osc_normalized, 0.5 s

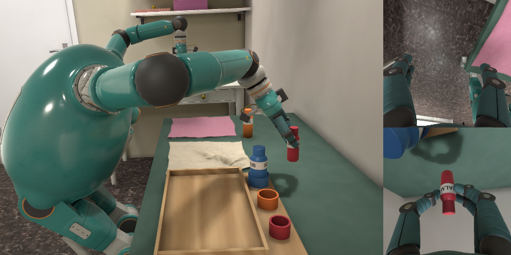R 540 -390 896, 50 -19 -85, 35 94 -1, 22, tips 0 -20 145, 12 20 146, -12 20 146. L 428 421 957, 0 0 -100, 0 -100 0, 126, tips 0 75 145, 12 -74 147, -12 -74 147. Base. Camera 119 -1075 1196, 21 93 -32, 97 -24 -4

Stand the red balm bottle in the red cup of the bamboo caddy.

[-0.412, -0.576, 0.029, 0.002, 0.005, -0.333, 0.88, 0.000, 0.000, 0.000, 0.000, 0.000, 0.000, 0.000, 0.000, 0.000, 0.000, 0.000, 0.000, 0.000, 0.000, 0.000, -1.00, 0.000, 0.000, 0.000, 0.000, 0.000, 0.000, 0.000, 0.000, 0.000, 0.000, 0.000, 0.000]
